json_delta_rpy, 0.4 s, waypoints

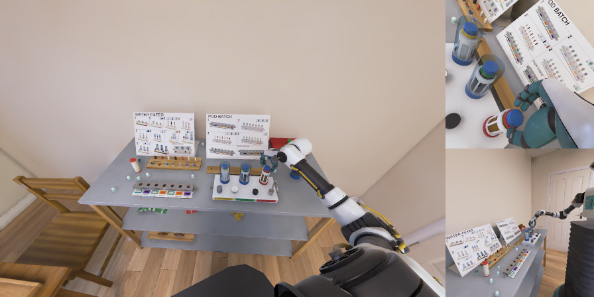R 470 -448 156, 0 0 -100, 99 15 0, 37, tips 15 21 124, 23 73 125, 6 73 125, -10 40 66, -22 39 60. Base. Head -22 40. Camera 69 -38 723, 71 -29 -64, -38 -93 0

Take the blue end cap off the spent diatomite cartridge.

{"arm": {"position": {"x": -0.3, "y": 0.1, "z": 0.4}, "rotation": {"roll": 0.1, "pitch": 0.0, "yaw": 0.0}, "grip": 0.23, "thumb": {"thumb_x": -0.1, "thumb_y": 6.7, "thumb_z": 0.1}, "index": {"index_x": 0.0, "index_y": -9.5, "index_z": 0.0}, "middle": {"middle_x": -0.1, "middle_y": -9.0, "middle_z": 0.2}, "ring": {"ring_x": 0.0, "ring_y": 0.1, "ring_z": 0.6}, "little": {"little_x": 0.0, "little_y": 0.0, "little_z": 0.3}}, "head": {"pan": -0.1, "tilt": 0.0}}
